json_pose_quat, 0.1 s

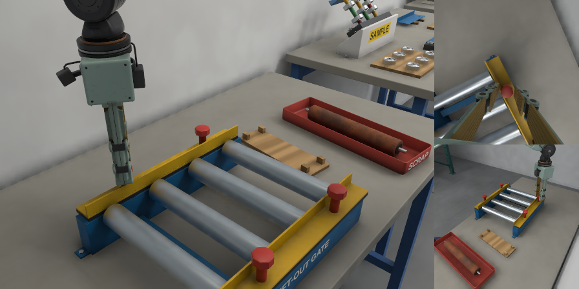R 845 627 149, 0 -1 -100, 83 -56 0, 47. Base. Camera 224 1004 611, 59 -62 -51, -73 -69 -1
{"arm": {"position": [0.845, 0.627, 0.149], "rotation": [0.003, 0.884, 0.468, -0.001], "gripper": 0.047}, "base": [0.000, 0.000, 0.000]}

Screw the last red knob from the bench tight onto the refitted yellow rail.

{"arm": {"position": [0.845, 0.627, 0.148], "rotation": [0.003, 0.784, 0.621, -0.001]}}
